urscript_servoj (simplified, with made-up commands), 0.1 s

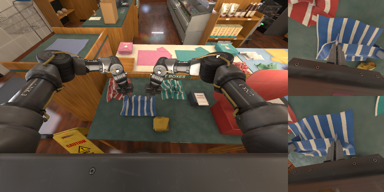R joints 83 9 -107 76 -61 4 -22, 549 -44 893, -3 19 -98, 1 -98 -19, 2. L joints 85 16 -109 80 -62 5 -29, 555 118 893, -4 -15 -99, -5 -99 15, 3. Torso joints 817. Base. Head 0 54. Camera 123 0 1503, 58 0 -81, 0 -100 0
right: servoj([1.4563, 0.1578, -1.8690, 1.3351, -1.0691, 0.0616, -0.3920])
right: rq_move(249)
left: servoj([1.4860, 0.2872, -1.9106, 1.3942, -1.0779, 0.0818, -0.4998])
left: rq_move(249)
set_torso([0.817])
set_base([0.000, 0.000, 0.0000])
set_head([-0.0007, 0.9500])

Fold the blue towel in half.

right: servoj([1.3976, 0.1154, -1.9130, 1.1750, -0.9867, 0.0407, -0.4915])
right: rq_move(247)
left: servoj([1.4222, 0.2363, -1.9458, 1.2301, -0.9958, 0.0578, -0.5940])
left: rq_move(247)
set_base([0.000, 0.000, 0.0002])
set_head([-0.0018, 0.9490])
